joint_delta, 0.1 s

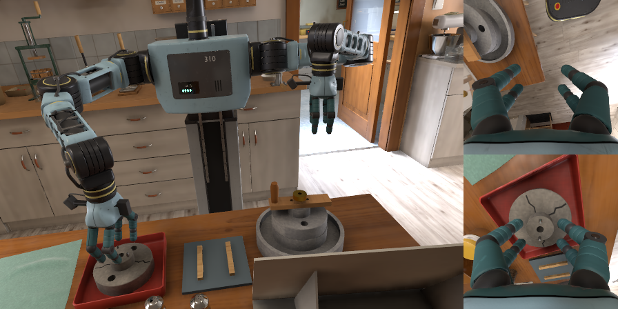R joints 86 28 -100 68 91 -78 -130, 574 -172 841, 0 0 -100, -98 18 0, 51, tips 19 -34 131, 19 33 131, -19 35 131, -19 -34 131. L joints 104 97 -87 137 -79 102 -148, 308 336 996, 0 0 -100, -99 16 0, 60, tips 18 38 131, 19 -38 131, -19 -38 131, -19 38 131. Torso joints 658. Base. Camera 1075 114 1288, -90 -3 -43, 0 100 -7

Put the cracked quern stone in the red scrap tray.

R556546523580519438530499t500501500i500501500m500499500r500500500 L500501500501500500500501i500499500m500500500r500500500 B500500500
